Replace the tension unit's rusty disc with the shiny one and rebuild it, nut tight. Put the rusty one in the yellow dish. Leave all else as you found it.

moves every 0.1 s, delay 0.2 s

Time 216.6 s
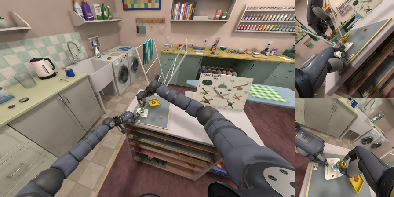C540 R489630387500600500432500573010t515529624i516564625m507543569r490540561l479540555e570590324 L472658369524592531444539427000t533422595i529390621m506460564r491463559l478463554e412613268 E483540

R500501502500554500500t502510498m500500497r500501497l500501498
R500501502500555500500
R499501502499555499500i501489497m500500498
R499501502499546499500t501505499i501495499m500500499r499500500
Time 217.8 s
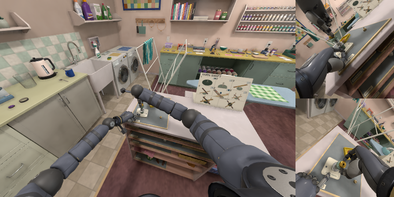C540 R489629387500600500515500599015t514525624i515568625m507543566r491540558l478540553e553594324 L472658369524592531444539427000t533422595i528390622m506460564r491463559l478463554e412613268 E483540

R499501502500448501500m499500505r500500504l500500502e530488501
R499501502500451501500r500499503
R500500502499454501500m500500502r499500502
R500500503499456501500r499500502l500500502
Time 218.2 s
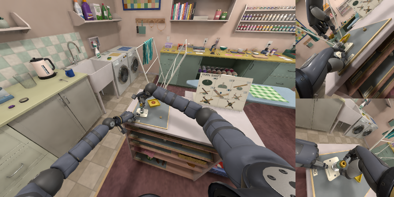C540 R489630387501600500441500580018t515524624i515570625m506543572r491540563l478540556e569591324 L472658369524592531444539427000t533422595i528391621m506460564r491463559l478463554e412613268 E483540

R499501503500456501500r500500502
R498501502500455501500r500500502
R499501502500459501500t500504500i499497500l501499502
R499501502500468501500 Li499522505
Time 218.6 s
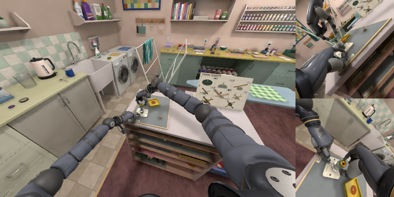C540 R489630387500600500404501527018t515523624i516570625m507543574r490540565l478540558e567588326 L472658369524592531444539427000t533422595i528391621m506460564r491463559l478463554e412613268 E483540

R499501501500479500500i500496500
R500501501500490500500t500503500i500496500
Rt500503500i500496500
Rt500501500i500498500
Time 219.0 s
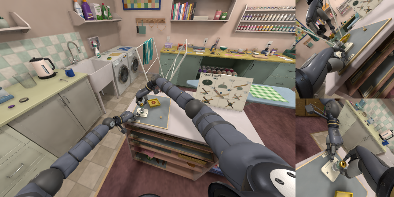C540 R489629387499600500401499486013t515527624i515567625m507543574r490540566l479539559e556583329 L472658369524592531444539427000t533422595i529390621m506460564r491463559l478463554e412613268 E483540

Rt500505499i501494498m500501499r500501498l500501499 Li498522506
R500502502500503499500t501510498i502489497m500500497r500500497l501500497
R500502502500511499500t501510497i502489497
R501501502500521500500t501512497i502488497m500500497r500500497l501500497
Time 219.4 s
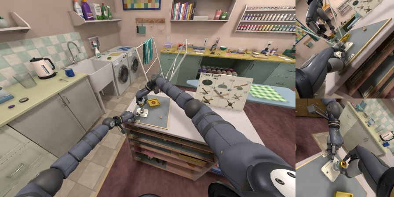C540 R489629387499600500401499486012t515528624i515566625m507543573r490540565l479539559e555583329 L472658369524592531444539427000t533422595i529390621m506460564r491463559l478463554e412613268 E483540

R501502502500533500500m500500497r500500497e533509493 Li497522505
R500502502500541500500m500500497l500500498e532510491
R500502502500544500500m500500497r500500497l500500498e521517488
R500502502499545500500t502511497m500500497l500501498
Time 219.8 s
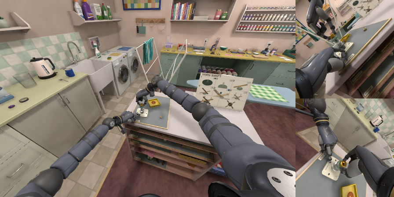C540 R489630387500600500403500523010t515529624i516565625m507543569r490540561l479539555e564586327 L472658369524592531444539427000t533422595i529390622m506460564r491463559l478463554e412613268 E483540

R500502502499547500500
R500502502500548500500m500500497r500501498l500501498
R500502502500549500500
R500502503500553500500
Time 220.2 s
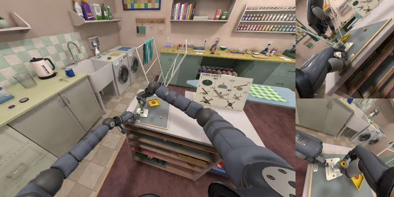C540 R489630387500600500439500579010t514530624i516565625m507543566r490540559l479540553e570592323 L472658369524592531444539427000t533422595i529390622m506460564r491463559l478463554e412613268 E483540

R500502503500555500500t503511497m500501498r500501498l500501499
R500501503500555499500
R500501502499552499500t502508498i501492498m500501499r500501499 Li498521504
R500502502499539499500t500503500i500498500m500499501r500500501
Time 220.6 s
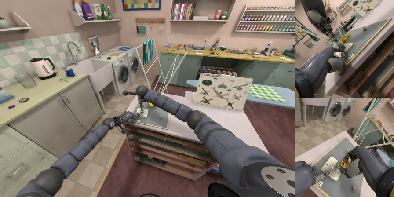C540 R489630387499600500512500599010t515529624i516564625m507544563r490541557l478541551e559596323 L472658370524592531444539427000t533422595i529390622m506460564r491463559l478463554e412613268 E483540

R500502502500523499500t499500500i500501500r500499501l500499501
R500502502500503500500t500498500i500503500
R500502502500484500500t500497500i500504500
R500502503500465500500e535503502
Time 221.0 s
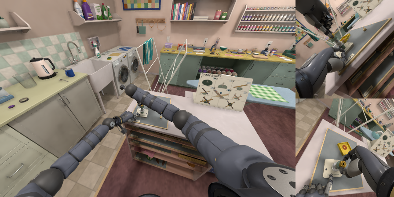C540 R489630387500600500557500582012t515527624i516565625m507543564r491541557l478541552e543595323 L472658369524592531444539427000t533422595i529390621m506460564r491463559l478463554e413613268 E483540

R500501502499452500500 Li498522505
R500501502499446500500t500499500m500500503r500500502l501500502
R500501501500444501500t500499500m500500506r500499503l501498503
R500501501500446501500i499501500m500500506r500501504l501499505e535491499
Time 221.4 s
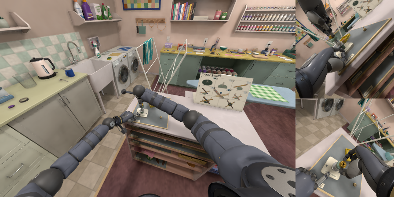C540 R489630387500600499505501600016t515525624i516569625m507543564r491540558l478540552e555596323 L472658369524592531444539427000t533422595i529390621m506460564r491463559l478463554e412613268 E483540

R499500502500449501500t500499500m499500506r500500504e526484503
R499500503500452501500i499501500m499500505r500499503
R499500503500454502500i500501500m500500502r499500502l500500502 Li498522506
R499500503500455502500m500501502r499500502l500500502
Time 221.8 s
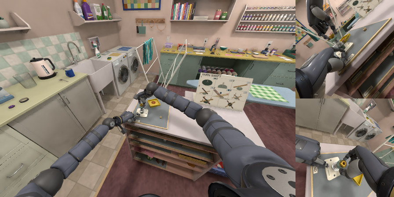C540 R489630387501600500434501575017t515524624i515570625m506543571r491540562l479539557e569592323 L472658369524592531444539427000t533422595i528390621m506460564r491463559l478463554e412613268 E483540

R499500502500455501500r500500502
R500501502500456500500t501503500i500497500r500500502
R499501502500464501500t501505500i500495500m500500501l500500501
R499501502500475501500 Li499522505
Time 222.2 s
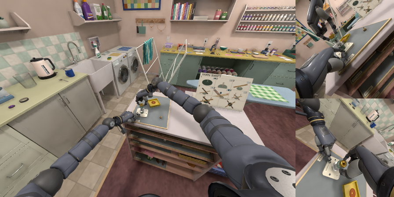C540 R489630387500600500402500517018t515524624i515571625m506544573r490540565l479539559e565588326 L472658369524592531444539427000t533422595i529390622m506460564r491463559l478463554e412613268 E483540

R500501502500493500500t500504500i500495500
R500501502500512499500t500503499i500497499
R501502502500529499500t500508498i501493498m500500497r500501498l501500498
R501502502500540500500t501512496i502488496r500500497
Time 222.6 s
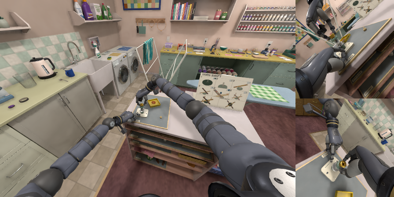C540 R489629387500600500400500493012t515528625i515566626m506543574r490540566l478539560e557584328 L472658369525592531444539427000t533422595i530390622m506460564r491463559l478463554e413613267 E483540

R500502501500545500500t501511497m500500497l501500497 Li497521505
R500501501500546500500t502511497i501488497m500500497r500500497l501500497
R499501502499546501500m500500497r500500497 Li497521504
R499501502499547501500m500500497r500500497l500500498
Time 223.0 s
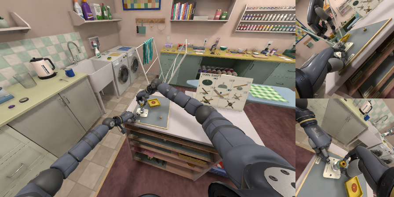C540 R489630387501600500413500549010t514530624i516565625m506543571r490540563l479539557e568589325 L472658369524592531444539427000t533422595i529390622m506460564r491463559l478463554e412613268 E483540

R499501502500549500500m500500497r500500497l500500498
R499502502500552499500
R499501502499555499500m500500497r500501497l500501498
R500501503499556500500
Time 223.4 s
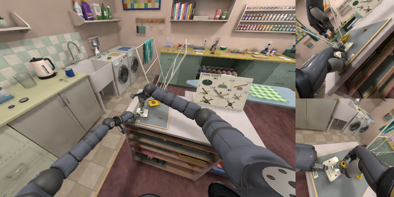C540 R489630387500600500466500594010t515529624i515565625m507544567r490540560l479539554e568592324 L472658369524592531444539427000t533422595i528390621m506460564r491463559l478463554e412613268 E483540

R500501503500554499500t502510498i501491498m500500498
R499501502500543499500t501505499i501497499m500500501r500500501 Li499522505
R499502502499529499500t500501500i500501500r500499501l500499501
R500502502499509499500t501499500i500503500
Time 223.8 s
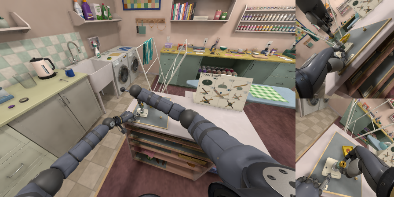C540 R489630387499600500542500591011t514528624i515564625m507544565r490541557l479540553e550595324 L472658369524592531444539427000t533422595i528390621m506460564r491463559l478463554e412613268 E483540

R500501502499490499500t501498500i500504500
R501502502499471500500t501497500e531501502
R501502502500456500500i500502500
R501502501500447500500 Li498522506
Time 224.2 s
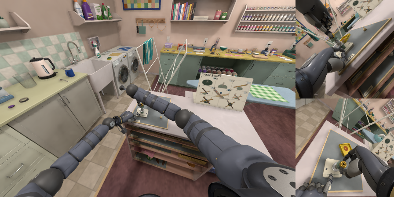C540 R489629387500600500545500589014t515526624i516567625m507544566r490540559l478539554e545594324 L472658369524592531444539427000t533422595i529390621m506460564r491463559l478463554e413613268 E483540

R500502501499444500500
R500501502499446501500t500499500i499501500m500500504r500500502l501500502e537491499
R499501502500448501500m500500506r500500505l501499503
R500501502500451501500m500500506r500501505l500500505e517485503 Li497521505
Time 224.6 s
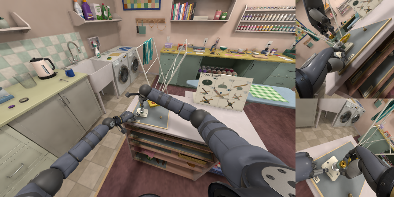C540 R489630387501600500471501596017t515525624i516569625m507544566r490540559l478539554e563594324 L472658370524592531444539427000t533422595i529390622m506460564r491463559l478463554e412613268 E483540

R500501502500454501500i500501500m500500504
R500500503500456501500r500500503
R499501503499456501500m499500502
R499501503499456501500l501500501
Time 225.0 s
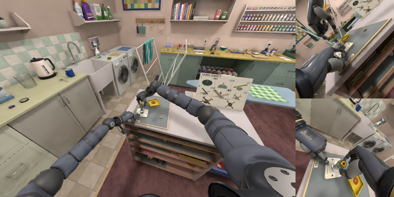C540 R489630387501600501415501553018t515524624i515570625m507543573r490540564l478539558e570589325 L472658369524592531444539427000t533422595i529390622m506460564r491463559l478463554e412613268 E483540

R499501502500461501500t500505500i500496500
R499501502500470501500
R500501502500481500500i500496500
R500501502t500503500i500496500
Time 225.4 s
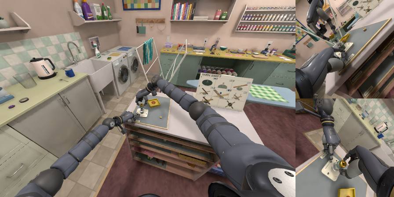C540 R489630387500600500400500497015t515526624i515569625m506543574r491540566l479539559e560585328 L472658369524592531444539427000t533422595i528390622m506460564r491463559l478463554e412613268 E483540

Li498521504
Rt501507498i501493498m500500498r499501498l500500498
Rt501512497i501489497m500500497r500500497
Rt501515495i502485495l501500497 Li499521505
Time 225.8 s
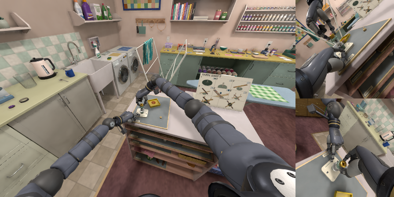C540 R489630387499600500401499485012t515528624i515567626m506543574r491540566l479539559e555583329 L472658369524592531444539427000t533422595i528390621m506460564r491463559l478463554e412613268 E483540

Rt501515495i502485495m500500497r500500497
R500501502500510500500t501517495i502484495m500500497r500500497l501500497
R500501502500529500500i503484495m500500497
R500501502500543500500m500500497r500500497l500500498
R500502501500546500500m500500497l500500498e528519488
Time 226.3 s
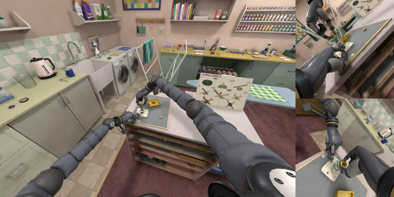C540 R489630387500600500400500497009t515530624i515565625m506543569r490540561l479539555e557584328 L472658369524592531444539427000t533422595i529390621m506460564r491463559l478463554e413613267 E483540

R499501501499543501500e512525487
R499501502499528501500t503516495m500500497r500501498l500501498 Li498522505
hold
R500501503
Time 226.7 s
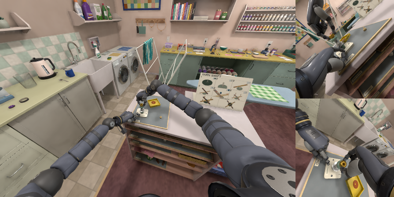C540 R489630387499600500417499556009t513530624i516565625m506543566r491540559l479539553e568592324 L472658369524592531444539427000t533422595i529390621m506460564r491463559l478463554e412613268 E483540

Rt504517495m500501498r499501499l500501499
R499501502500503500500e497506498
R500502502500521499500e493516493 Li498522506
R500502502499540499500m500501499r500501499l500501499
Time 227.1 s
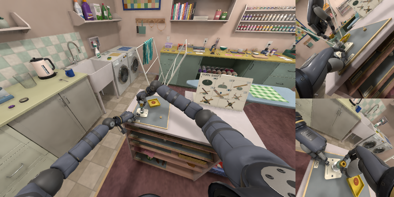C540 R489630387499600500420500560009t515530624i517565625m506544563r490541557l479541552e568594323 L472658369524592531444539427000t533422595i529390621m506460564r491463559l478463554e412613268 E483540

R500502502499550500500
R499502502500550500500
R499501502501533499500r500502499
R500501502500513499500
